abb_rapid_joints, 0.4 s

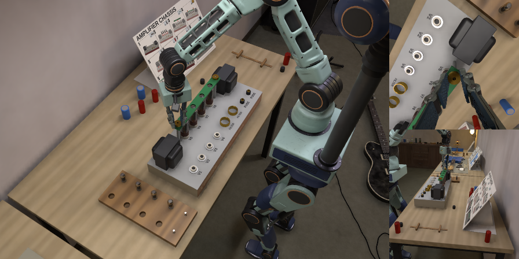R joints 10 34 53 106 -33 57 -82, 432 237 1028, 0 -1 -100, 65 76 -1, 24. Torso joints 414. Base. Camera -54 912 2040, 32 -52 -79, -85 -52 0
MoveAbsJ [9.7,34.3,53.1,105.5,-32.7,57.5,-82.2], vmax, fine, tool0;
g_MoveTo 24.2;
Set_torso [414.2];
Set_base [0.0,0.0,0.0];

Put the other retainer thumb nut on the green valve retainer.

MoveAbsJ [1.0,29.1,40.7,105.9,-24.1,53.9,-38.7], vmax, fine, tool0;
g_MoveTo 13.3;
Set_base [0.1,-0.1,0.0];
